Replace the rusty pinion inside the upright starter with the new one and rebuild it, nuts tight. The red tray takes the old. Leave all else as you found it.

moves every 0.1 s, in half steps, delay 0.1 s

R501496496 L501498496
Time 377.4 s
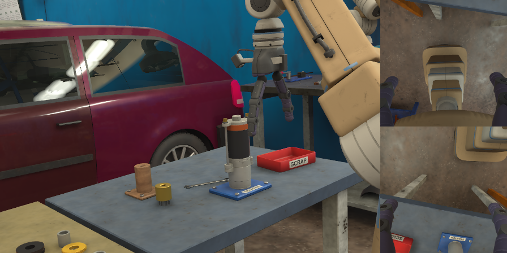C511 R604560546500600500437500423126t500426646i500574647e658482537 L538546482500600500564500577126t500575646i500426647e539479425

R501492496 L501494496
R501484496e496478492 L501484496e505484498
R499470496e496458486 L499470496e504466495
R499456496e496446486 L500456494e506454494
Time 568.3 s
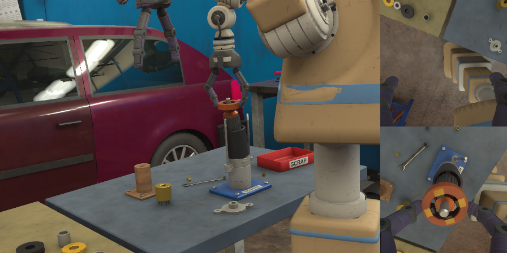C511 R522550579501600501591499459051t500471644i500539647e557462612 L485510483500600500544501590126t500575646i500426647e504437429

R422550434e429538443
R451592459t500516495i500472486e442560467
R477608481t500515495i500479491e457570485
R494586494t500491508i500513511e470558489
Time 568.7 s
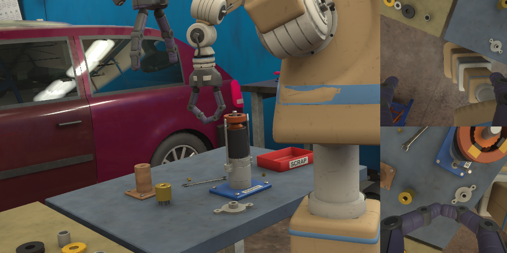C511 R508566568501600500591499459000t500492640i500502638e543473603 L483511481500600500543500590126t500575646i500426647e504437428

R503544499t500495506i500510509
Rt500502504i500507507
Rt500508501i500500502
R504494501t500493500i500509501
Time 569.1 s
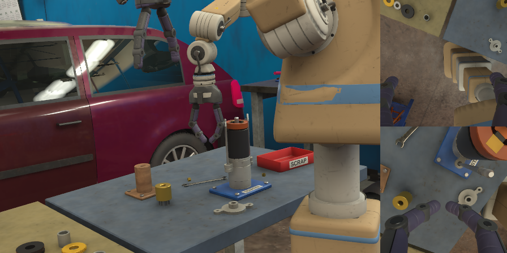C511 R508572568500600500591500459002t500491646i500510647e542477602 L484510482500600500543500590126t500575646i500426647e504437428

R509482505t500478500i500521500
R519464513t500467500i500532500
R531438521t500472500i500529500
R541422529t500483499
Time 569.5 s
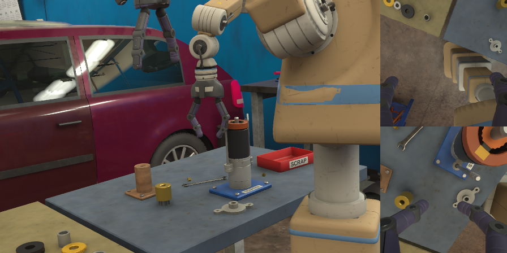C511 R512562571499600500591501459067t500457647i500541647e546472606 L484510482500600500543500590126t500575646i500426647e504437428

R551418535
R559430542
R567456549
R567488549
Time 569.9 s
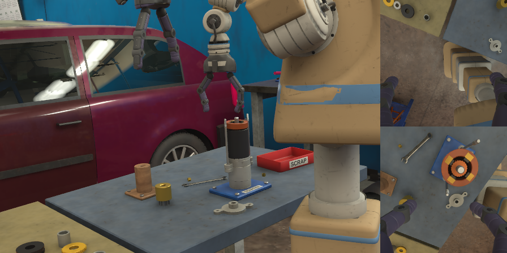C511 R523550579499600500591501459076t500453646i500546647e560463616 L484510482500600500543500590126t500575646i500426647e504437428

R550516537e535508534
R531530521
R513532507
R504526499
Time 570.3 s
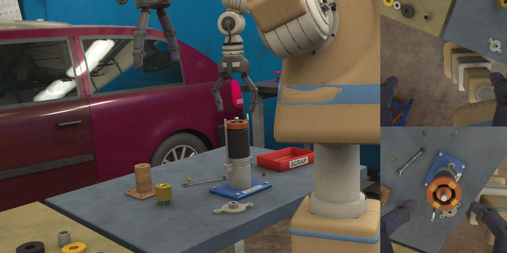C511 R530556585500600500591500459076t500453646i500546647e564466622 L484510482500600500543500590126t500575646i500426647e504437428

R503514499
hold
R503498499
hold
R501502498
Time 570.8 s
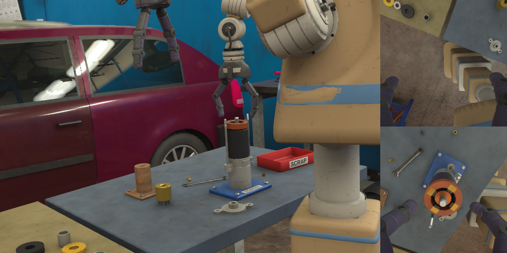C511 R530558585500600500591500459076t500453646i500546647e563467622 L484510482500600500543500590126t500575646i500426647e504437428

R501514498
R502528501
R502532501
R503528499
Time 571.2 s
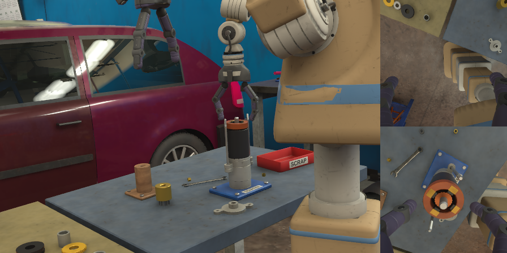C511 R530562585500600500591500459076t500453646i500546647e561471622 L484510482500600500543500590126t500575646i500426647e504437428

R503514499
R503502499
hold
hold
Rt500505500i500496499
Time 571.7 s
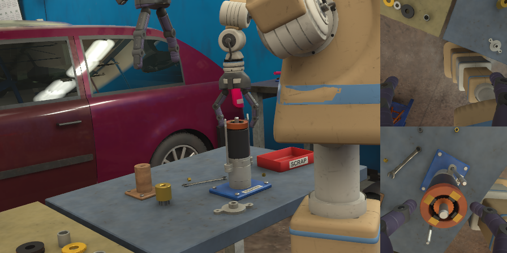C511 R530565585500600500591500459074t500454646i500545647e561472622 L484510482500600500543500590126t500575646i500426647e504437428

hold
Rt500505500i500495500
Rt500505500i500495500
Rt500505500i500495500
Rt500505500i500495500
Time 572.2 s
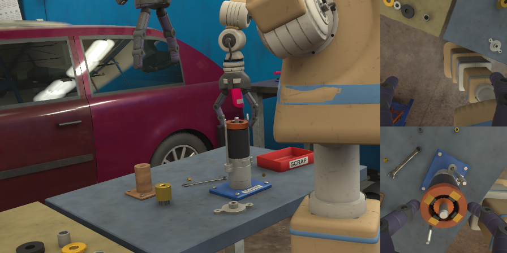C511 R530565585500600500591500459063t500460646i500540646e561472622 L484510482500600500543500590126t500575646i500426647e504437428

Rt500499500i500495500
Rt500502500i500497500
Rt500513498i500482497
Rt500524495i500469492
Rt500528492i500461487
hold
Rt500529492i500460486
Rt500528492
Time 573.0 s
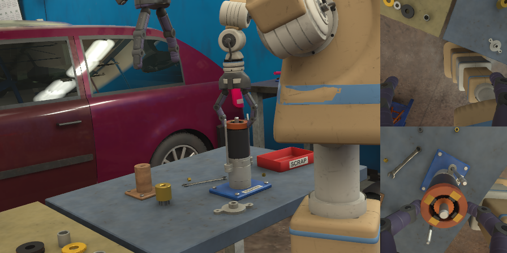C511 R530565585500600500591500459056t500464646i500536646e561472622 L484510482500600500543500590126t500575646i500426647e504437428

hold
R503496499
R503490499
R503482499
R501478498
R501478498
R501480498
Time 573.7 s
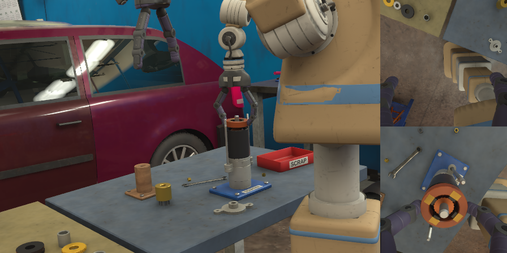C511 R530563585500600500591500459056t500464646i500536646e561471622 L484510482500600500543500590126t500575646i500426647e504437428

R503486499
hold
hold
R501478498t500531490i500455483
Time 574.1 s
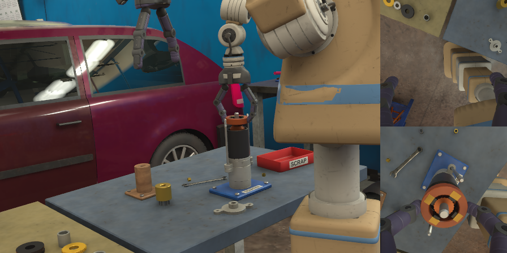C511 R530562585500600500591500459056t500464646i500536646e562470622 L484510482500600500543500590126t500575646i500426647e504437428

R501460498t500534489i500453480
R503444499t500534488i500452479
R503432497e521458488
R503428499e526444480
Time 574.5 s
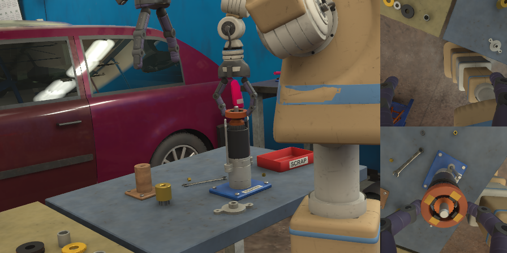C511 R530552585500600500591500459055t500464646i500536646e566464621 L484510482500600500543500590126t500575646i500426647e504437428

R501428498e526446480
R501428498e525458483
R501426498e527456478 L503498499
R503428499e531452473
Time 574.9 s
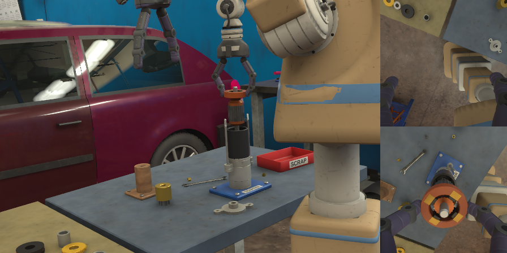C511 R530539585500600500591500459055t500464646i500536646e572453618 L484510482500600500543500590126t500575646i500426647e504437428

R503428497e526458473
R503428497e521466476
R501426498e523462470
R503420499e529454459
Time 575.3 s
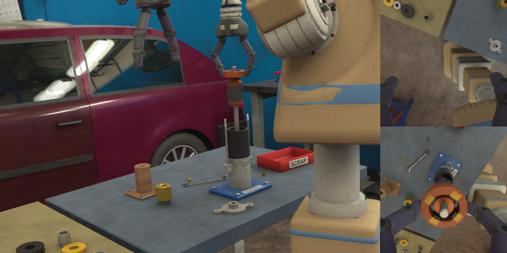C511 R530525585500600500591500459055t500464646i500536646e578445612 L484510482500600500543500590126t500575646i500426647e504437428

R503418499e526458456
R503430497e517470464
R501452496e508480473
R501470498e502488484
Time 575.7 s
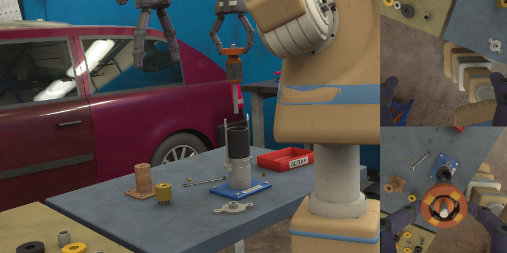C511 R530510585500600500591500459055t500464646i500536646e583438605 L484510482500600500543500590126t500575646i500426647e504437428

Re498496493
hold
R503496499
hold
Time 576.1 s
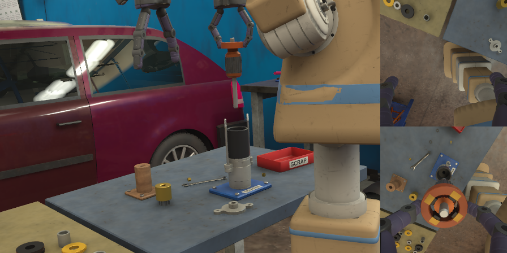C511 R530508585500600500591500459055t500464646i500536646e583438605 L484510482500600500543500590126t500575646i500426647e504437428

R503498499
R503512499
R503530499
R503546499
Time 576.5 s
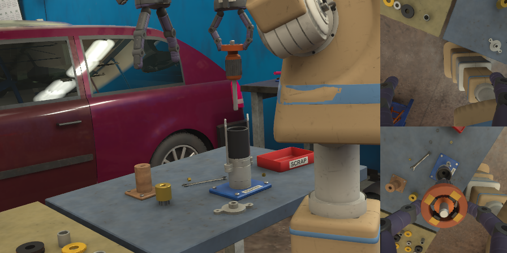C511 R530512585500600500591500459055t500464646i500536646e582439607 L484510482500600500543500590126t500575646i500426647e504437428

R503556499e481524523
R503560499e480524520
R503558497e478526520
R503558497e474528518
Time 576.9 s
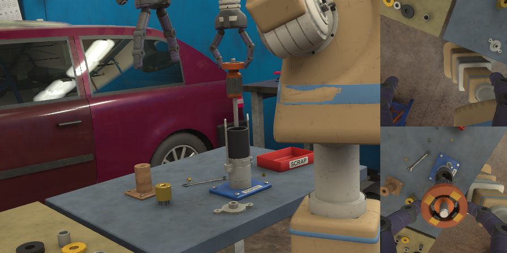C511 R530528585500600500591500459055t500464646i500536646e578445612 L484510482500600500543500590126t500575646i500426647e504437428

R503556499e475526517
R503552499e476526513
R503544499e478522509
R503530499e483516505
